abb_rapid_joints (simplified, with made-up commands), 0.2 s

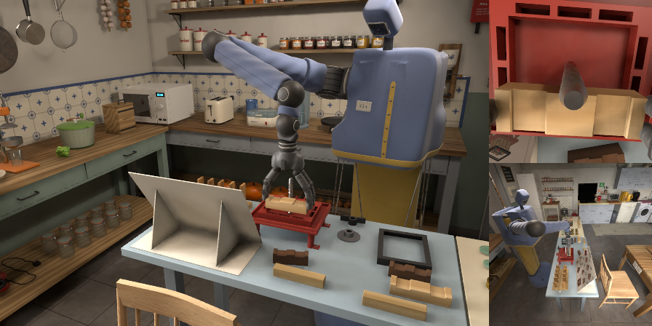R joints 114 34 -117 120 -68 10 73, 651 -138 986, 0 1 -100, -19 98 1, 143, tips 0 -83 178, 15 82 179, -15 82 179. Torso joints 710. Base. Camera 1665 416 1520, -76 -55 -33, -58 81 -3
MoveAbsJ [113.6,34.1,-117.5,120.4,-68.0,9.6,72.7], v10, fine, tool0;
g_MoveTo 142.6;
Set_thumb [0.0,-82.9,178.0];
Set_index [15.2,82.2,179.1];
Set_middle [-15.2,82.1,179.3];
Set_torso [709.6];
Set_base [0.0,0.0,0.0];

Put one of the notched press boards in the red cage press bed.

MoveAbsJ [113.6,34.1,-117.5,120.5,-68.1,9.6,72.8], v20, fine, tool0;
g_MoveTo 127.6;
Set_thumb [0.0,-48.8,182.2];
Set_index [15.2,55.9,183.3];
Set_middle [-15.2,55.9,183.9];
